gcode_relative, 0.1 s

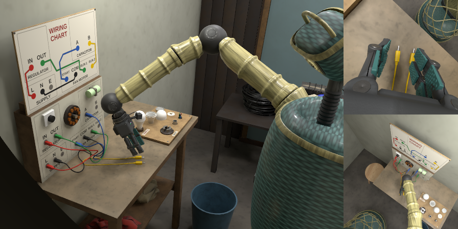R 739 -74 66, -39 -23 -89, -52 85 1, 50. Camera 15 937 907, 43 -77 -48, -86 -51 5

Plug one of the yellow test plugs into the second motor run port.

G91 G1 X-0.1 Y-1.7 Z-4.4 A0.3 B0.0 C1.7 S50.0
